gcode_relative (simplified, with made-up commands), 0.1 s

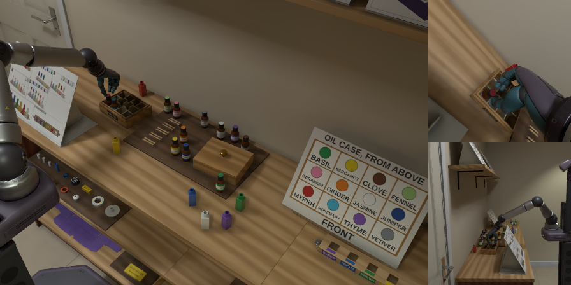R 646 221 107, -9 -4 -100, 98 16 -9, 24, tips 14 27 124, 24 66 125, 6 66 125, -10 43 56, -22 42 51. Base. Camera -330 -1042 1207, 60 43 -67, 59 -80 2

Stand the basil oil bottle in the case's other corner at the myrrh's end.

G91 G1 X-2.9 Y-22.4 Z3.1 A0.0 B0.0 C0.0 S26.9
M100 (ring) 0.0 -1.3 4.2
M100 (little) -0.1 -2.2 2.1
